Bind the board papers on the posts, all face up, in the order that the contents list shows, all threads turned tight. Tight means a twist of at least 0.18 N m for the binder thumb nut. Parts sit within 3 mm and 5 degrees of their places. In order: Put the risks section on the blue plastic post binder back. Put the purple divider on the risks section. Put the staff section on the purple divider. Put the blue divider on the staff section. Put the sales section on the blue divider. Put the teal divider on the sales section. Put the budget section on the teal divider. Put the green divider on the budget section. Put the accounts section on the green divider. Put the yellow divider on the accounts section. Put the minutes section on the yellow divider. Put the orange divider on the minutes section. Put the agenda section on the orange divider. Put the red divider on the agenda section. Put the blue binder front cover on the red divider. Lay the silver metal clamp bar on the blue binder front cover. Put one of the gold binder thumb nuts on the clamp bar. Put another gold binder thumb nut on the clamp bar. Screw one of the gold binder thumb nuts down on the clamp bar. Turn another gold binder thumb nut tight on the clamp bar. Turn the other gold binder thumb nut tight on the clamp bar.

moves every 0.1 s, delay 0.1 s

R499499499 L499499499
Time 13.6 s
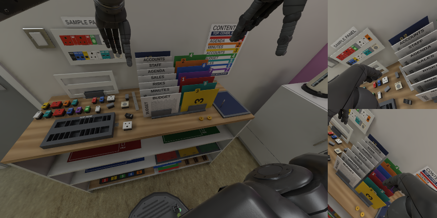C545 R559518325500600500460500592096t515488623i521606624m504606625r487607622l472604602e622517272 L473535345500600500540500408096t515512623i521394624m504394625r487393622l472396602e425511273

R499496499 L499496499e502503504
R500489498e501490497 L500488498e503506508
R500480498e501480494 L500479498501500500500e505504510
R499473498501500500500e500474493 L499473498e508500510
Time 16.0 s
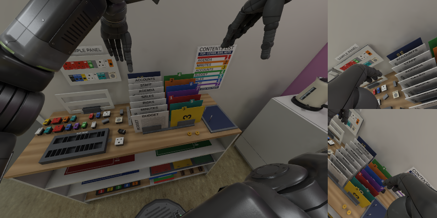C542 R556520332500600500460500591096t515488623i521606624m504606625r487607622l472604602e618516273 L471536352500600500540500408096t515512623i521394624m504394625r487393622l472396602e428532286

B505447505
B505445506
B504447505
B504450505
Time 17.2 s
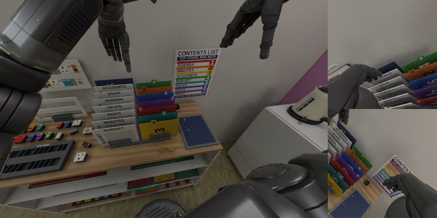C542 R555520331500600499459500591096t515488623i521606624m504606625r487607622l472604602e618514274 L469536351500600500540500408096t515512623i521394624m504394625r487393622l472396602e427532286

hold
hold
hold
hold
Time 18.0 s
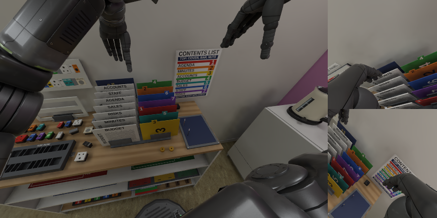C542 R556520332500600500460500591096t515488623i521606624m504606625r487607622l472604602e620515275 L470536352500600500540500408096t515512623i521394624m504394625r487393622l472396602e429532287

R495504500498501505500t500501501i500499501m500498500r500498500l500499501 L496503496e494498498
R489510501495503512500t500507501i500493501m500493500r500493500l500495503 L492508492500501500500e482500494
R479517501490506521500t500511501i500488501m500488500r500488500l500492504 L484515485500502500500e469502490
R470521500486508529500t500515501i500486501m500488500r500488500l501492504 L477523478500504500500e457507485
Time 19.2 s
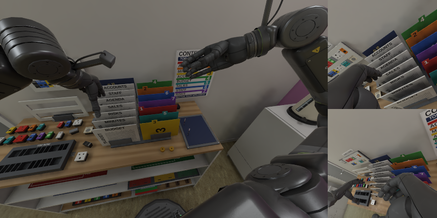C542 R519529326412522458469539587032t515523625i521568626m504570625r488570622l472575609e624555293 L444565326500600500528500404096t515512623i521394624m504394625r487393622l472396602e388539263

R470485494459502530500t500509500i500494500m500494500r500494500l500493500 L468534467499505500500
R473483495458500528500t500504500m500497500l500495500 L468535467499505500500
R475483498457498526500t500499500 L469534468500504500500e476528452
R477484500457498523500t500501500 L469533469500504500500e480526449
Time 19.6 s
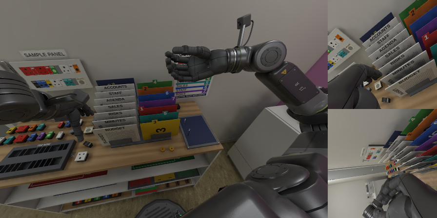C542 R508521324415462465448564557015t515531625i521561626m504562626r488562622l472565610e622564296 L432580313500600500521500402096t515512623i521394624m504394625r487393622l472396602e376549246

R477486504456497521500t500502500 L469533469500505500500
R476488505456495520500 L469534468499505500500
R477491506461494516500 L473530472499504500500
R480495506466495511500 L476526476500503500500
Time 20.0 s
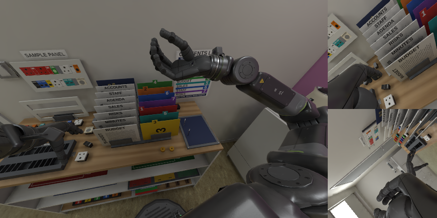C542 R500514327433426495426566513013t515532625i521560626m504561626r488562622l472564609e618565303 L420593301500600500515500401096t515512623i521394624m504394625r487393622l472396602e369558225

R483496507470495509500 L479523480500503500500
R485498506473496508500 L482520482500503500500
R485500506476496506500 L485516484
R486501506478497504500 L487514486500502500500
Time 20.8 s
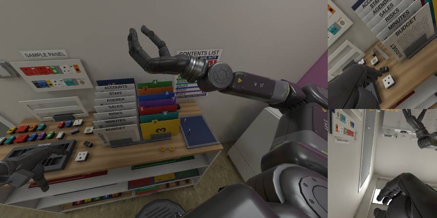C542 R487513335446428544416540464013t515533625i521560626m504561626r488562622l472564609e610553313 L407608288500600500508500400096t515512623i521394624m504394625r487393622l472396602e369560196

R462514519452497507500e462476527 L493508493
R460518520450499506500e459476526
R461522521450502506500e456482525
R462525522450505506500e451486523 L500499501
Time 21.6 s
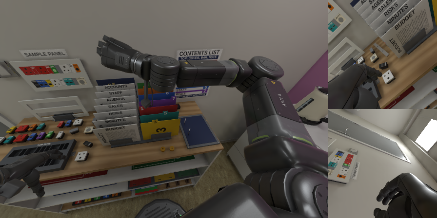C542 R459534353463519591412462472013t515533625i521560626m504561626r488562622l472564609e577540333 L404610286500600500507500400096t515512623i521394624m504394625r487393622l472396602e370559191

R475531514456522512500
R477531511458524513500
R479532507460528514500
R481532503462531514500e444513499
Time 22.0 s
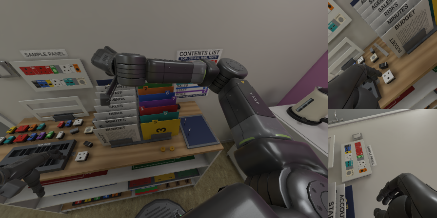C542 R449549358482566573420447528013t515533625i521560626m504561626r488562622l472564609e556543337 L404611286500600500507500400096t515512623i521394624m504394625r487393622l472396602e371559191

R483532497465534514500e446510495
R486532492468535513500
R490535490476530510500
R494538490483523507500
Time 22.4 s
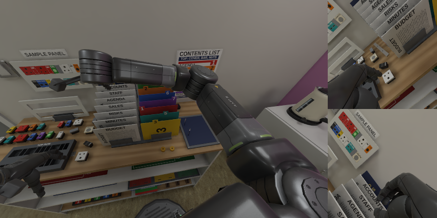C542 R443563355494591540456461581013t515533625i521560626m504561626r488562622l472564609e534548336 L405611286500600500507500400096t515512623i521394624m504394625r487393622l472396602e371559191

R498539494491513504500
R501539498
R502537500
R502533500e503516500
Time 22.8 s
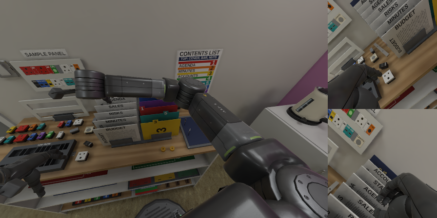C542 R442579353495595530471470591013t515533625i521560626m504561626r488562622l472564609e527557334 L405611286500600500507500400096t515512623i521394624m504394625r487393622l472396602e371559191

R501524499
R501516499
R501508499
R502502500
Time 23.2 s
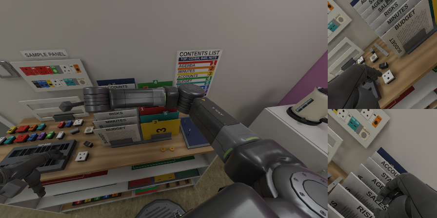C542 R441589353495595530471469591013t515533625i521560626m504561626r488562622l472564609e528563334 L405611286500600500507500400096t515512623i521394624m504394625r487393622l472396602e371559191

hold
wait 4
R502498500 L502498500
R503497499
hold
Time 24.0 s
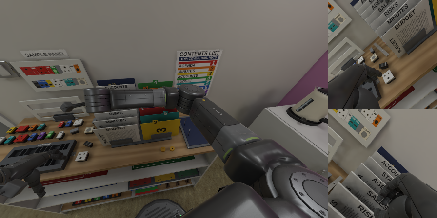C542 R442590353495595530471469591013t515533625i521560626m504561626r488562622l472564609e528563334 L405611286500600500507500400096t515512623i521394624m504394625r487393622l472396602e371559191

L502498499
R501499500
hold
R501501500
R501503500
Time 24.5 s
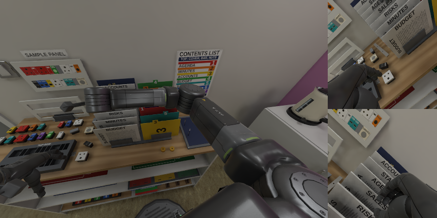C542 R442589353495595530471469591013t515533625i521560626m504561626r488562622l472564609e528563334 L405611286500600500507500400096t515512623i521394624m504394625r487393622l472396602e371559191

R502508499
R502513499
R502517499
R501518500
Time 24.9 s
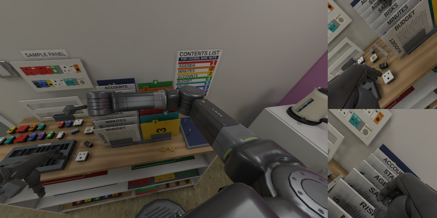C542 R442593353495595530471469591013t515533625i521560626m504561626r488562622l472564609e529565334 L405611286500600500507500400096t515512623i521394624m504394625r487393622l472396602e371559191

R501516500t500505500i500493500m500494500r500494500l500494500
R501510500
R502505499t500505500i500492500m500494500r500494500l500494500
Rt500505500i500495499m500494500r500494500l501494500
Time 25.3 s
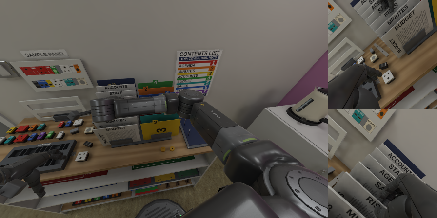C542 R442599353495595530471469591004t515537625i521555626m504556626r487557622l472558610e529569334 L405611286500600500507500400096t515512623i521394624m504394625r487393622l472396602e371559191

Rt500506498i500494498m500498499r500492500l501493500
R501500500t502521491i499486494m500496497
Rt504534482i498479490m501493495
Rt505537479i497477488m501491495r501493496
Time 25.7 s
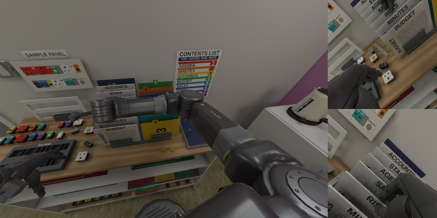C542 R442600353495595530471469591000t516539624i522554626m504553625r487551623l473551610e529569334 L405611286500600500507500400096t515512623i521394624m504394625r487393622l472396602e371559191

Rt505536479i497475488m501490495r502491496l500499500
Rl500498500
R501496500t504535480r502492496
R501494500i497475487e499493501
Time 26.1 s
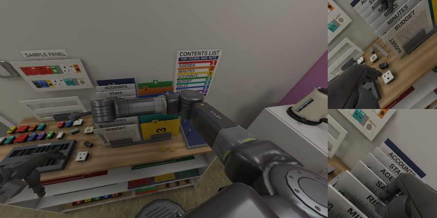C542 R442600353495595530471470591000t516541624i522554626m505553625r487550623l473550610e529570334 L405611286500600500507500400096t515512623i521394624m504394625r487393622l472396602e371559191

R501487500498500500500
R502481500495500499500
R502472501491501499500
R501466501488501498500
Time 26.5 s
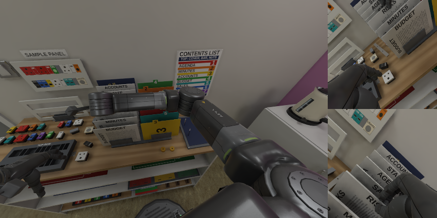C542 R442594353495597526470474592000t516540624i522553626m505552625r487550622l473549610e529566334 L405611286500600500507500400096t515512623i521394624m504394625r487393622l472396602e371559191

R501457502489500498500m499492496
R501449501491500498500e493467499
R502440500494500499500e495454498
R502435499e498442495 Le500501499
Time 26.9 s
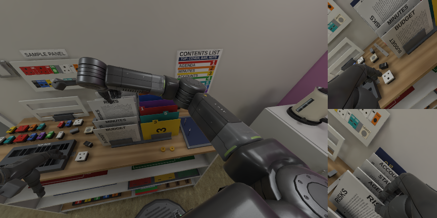C542 R442577353498599511470489595000t516540624i521554626m504551624r488548622l473549610e527557334 L405610285500600500507500400096t515512623i521394624m504394625r487393622l472396602e371559191

R509438500497502502500e505444494
R518446502496505503500e514454495
R532463504492508506500e528467500
R543478505489511508500e539483505
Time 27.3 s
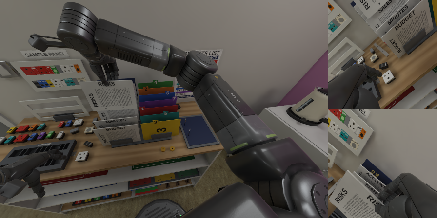C542 R446554353496600506474493596000t516540624i521554626m504551624r488548622l473549610e529536332 L405611286500600500507500400096t515512623i521394624m504394625r487393622l472396602e371559191

R553492507486513510500e547502510
R558502507484515511500e551515511
R560508507483516512500t503536480i497474487m501494497e561511506
R560511506483516511500e563510501
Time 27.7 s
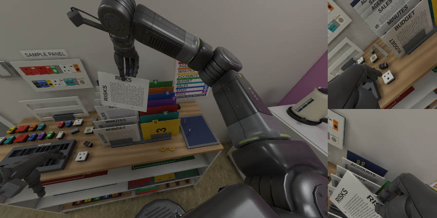C542 R466552355481598489493509599000t516540624i521554626m504551624r488548621l473549610e547535335 L405610286500600500507500400096t515512623i521394624m504394625r487393622l472396602e371559191

R561512506483516511500
R561511505483516512500
R560512506483515511500
R560512506483515511500
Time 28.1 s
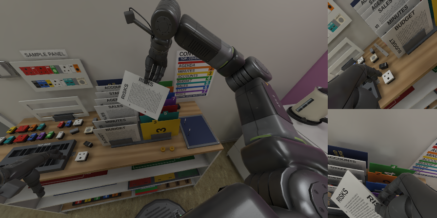C542 R489557356461588474511532594000t516540624i521554626m504551624r488548621l473549610e572541334 L405610285500600500507500400096t515512623i521394624m504394625r487393622l472396602e370559191

R561513506483516511500
R560513505483516511500
R560512505483516511500
R559512504484515511500e551510464
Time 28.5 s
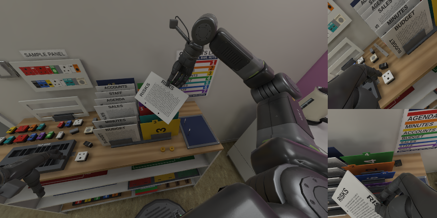C542 R512562358441573466524556580000t516540624i521554626m504551624r488548621l473549610e594551326 L404610285500600500507500400096t515512623i521394624m504394625r487393622l472396602e370559190

R559512504484515512500e546508461
R560513504483515512500e541509460
R559513504483516512500
R558513504484516511500
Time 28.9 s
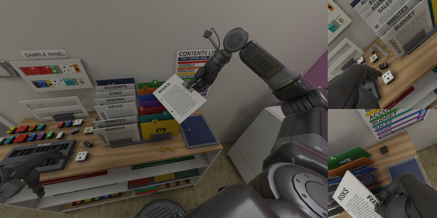C542 R535566360423554466527576559000t516540624i521554626m504551624r488548621l473549610e613555311 L404610285500600500507500400096t515512623i521394624m504394625r487393622l472396602e370559191

R557513504484515511500
R557514503484515511500t502536480i497473486m500495498r501495498
R554515503484515510500
R549516503486513509500
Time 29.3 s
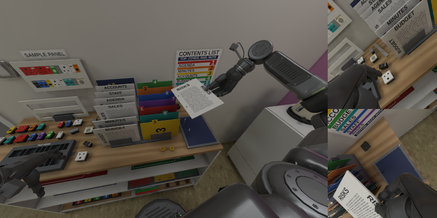C542 R558571361409533475524591534000t516540624i521554626m504551624r488548621l473549610e623555296 L404610285500600500507500400096t515512623i521394624m504394625r487393622l472396602e370559191

R538520502489510507500
R525524502492507505500
R513530501495504503500
R504533501
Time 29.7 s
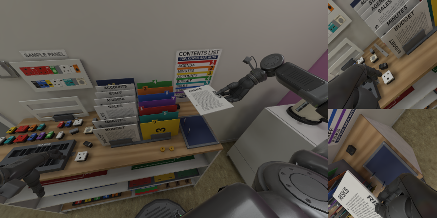C542 R572579362404521484518597518000t516540624i521554626m504551624r488548622l473549610e627553288 L404610286500600500507500400096t515512623i521394624m504394625r487393622l472396602e370559191

R500534500
R498534500
R499532500
R499528500
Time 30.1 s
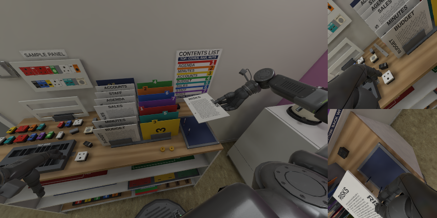C542 R573593362403520484518597517000t516540624i521554626m504551624r488548622l473549610e627553287 L404610285500600500507500400096t515512623i521394624m504394625r487393622l472396602e370559191

R499521500
R498513500
R499506500
hold
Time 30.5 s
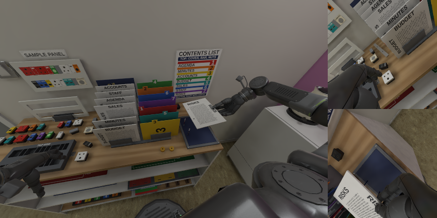C542 R573601362403521484518597517000t516540624i521554626m504551624r488548622l473549610e627553288 L404610285500600500507500400096t515512623i521394624m504394625r487393622l472396602e370559191

hold
hold
Rt501536479i497473485m501496498r501494497
hold
R497499501
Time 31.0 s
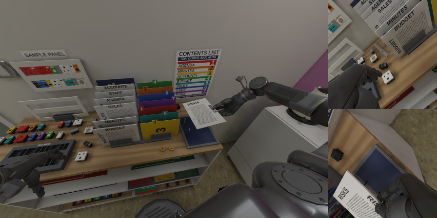C542 R573602362404521484518597517000t516540624i521553626m504551624r487548622l473549610e627553288 L404610285500600500507500400096t515512623i521394624m504394625r487393622l472396602e370559191

R496499501
hold
hold
hold
R499502500
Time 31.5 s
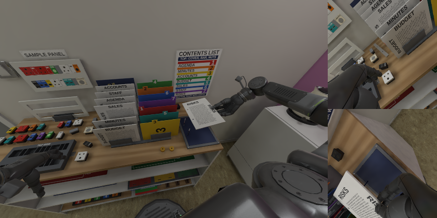C542 R572602362404521484518597517000t516540624i521553626m505551624r487548622l473549610e627554288 L404610285500600500507500400096t515512623i521394624m504394625r487393622l472396602e370559191

R498507500501500499500t501536480m500497499r502493497
R497515500501500497500
R496521500502501495500
R495524500502501495500
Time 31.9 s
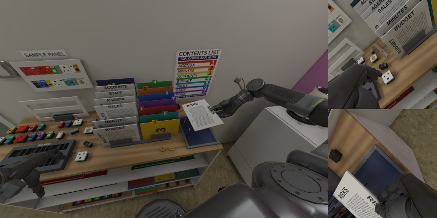C542 R571606362404523484521596518000t516540624i521553626m505552625r487548622l473549610e627554289 L404610286500600500507500400096t515512623i521394624m504394625r487393622l472396602e370559191

R495523500502501495500
R496518501501500496500
R497512500501500497500
R498506500
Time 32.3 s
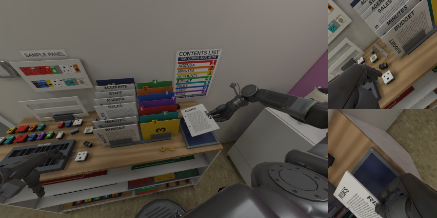C542 R570615363406530486527594520000t516540624i521553626m505552625r488548622l473549610e626555290 L404610285500600500507500400096t515512623i521394624m504394625r487393622l472396602e370559191

hold
hold
hold
R499502501500500501500
R499505501
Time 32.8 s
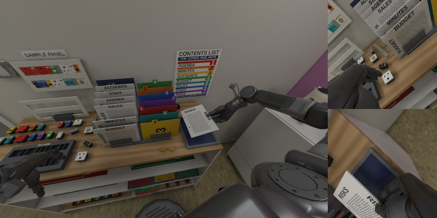C542 R570616362406531486527594521000t516540624i521553626m505552625r488548622l473549610e626555290 L404610285500600500507500400096t515512623i521394624m504394625r487393622l472396602e370559191

R499506500
R499505500
R500503500
R502502501
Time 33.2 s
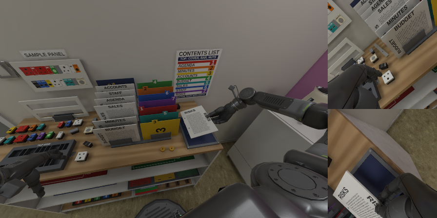C542 R570619362406530486527594521000t516540624i521553626m505552625r488548622l473549610e626555290 L404610285500600500507500400096t515512623i521394624m504394625r487393622l472396602e370559191

R503501501
R503501501
R502502500500499501500
R501504500500499503500
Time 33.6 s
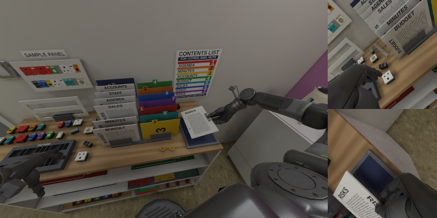C542 R571619363406530486526594521000t516539624i521553626m505552625r488548622l473549610e626555291 L404610285500600500507500400096t515512623i521394624m504394625r487393622l472396602e370559191

R501509500500500506500m500498500r502493496
R500513500500501508500
R500515500499500508500
R499515500499500508500
